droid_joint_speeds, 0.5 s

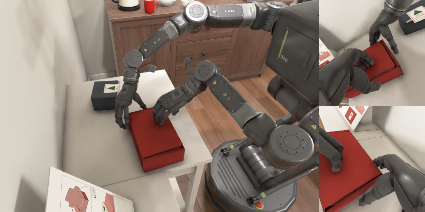R joints 98 15 -127 42 -19 44 144, 662 -76 836, -22 26 -94, 77 64 0, 96, tips 15 -12 123, 22 106 124, 4 107 125, -13 106 122, -28 104 102. L joints 74 15 -75 97 29 -86 81, 555 -26 873, 11 -13 -99, -99 -8 -10, 52, tips 15 -14 124, 21 -80 125, 4 -83 126, -12 -80 122, -27 -82 109. Torso joints 235. Base. Camera 736 518 1444, -20 -71 -68, -96 27 0

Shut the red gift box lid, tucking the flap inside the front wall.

[0.00, 0.00, 0.00, 0.00, 0.00, 0.00, 0.00, 0.00, 0.000, 0.000, 0.000, -0.002, 0.000, 0.000, 0.000, 0.000, 0.000, 0.000, 0.000, 0.000, 0.000, 0.000, 0.000, 0.01, -0.01, 0.00, -0.09, 0.14, 0.03, -0.04, 0.46, 0.000, 0.000, 0.000, 0.000, 0.000, 0.000, 0.000, 0.003, -0.001, 0.000, 0.000, 0.000, 0.000, 0.000, 0.000, -0.001, 0.000, 0.000, 0.000]
